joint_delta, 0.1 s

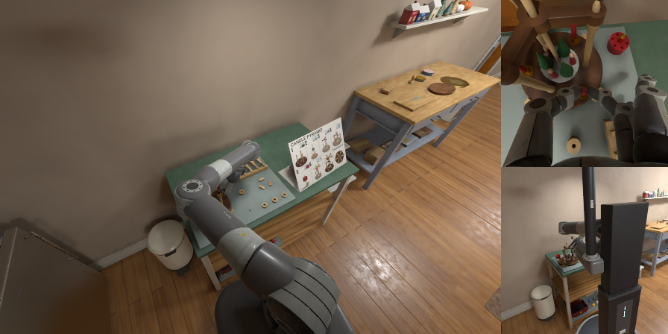R joints -32 95 -75 83 72 127 -98, 679 53 95, 5 58 -81, 100 -3 4, 9, tips 0 -18 175, 30 102 174, 0 14 178, -30 95 176. Torso joints 846. Base. Camera 14 129 955, 64 -24 -73, -35 -94 0

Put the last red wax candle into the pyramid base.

R500502501499502498501503t500498500i500502499m500502500r500501499 B500500500
